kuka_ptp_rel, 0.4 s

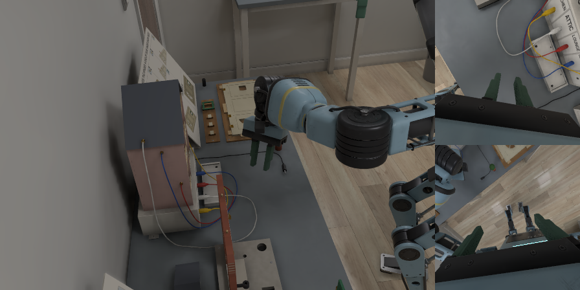R joints 160 -1 -80 74 -50 107 -95, 359 67 447, 0 0 -100, 0 -100 0, 110. L joints 120 40 -99 93 76 -93 126, 570 287 84, 9 31 -95, 96 -29 0, 29. Torso joints 388. Camera 412 1080 793, 26 -74 -62, -96 -27 -8

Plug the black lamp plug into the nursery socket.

L: PTP_REL {A1 -1.61, A2 -4.66, A3 1.44, A4 2.00, A5 4.26, A6 -4.55, A7 22.74}
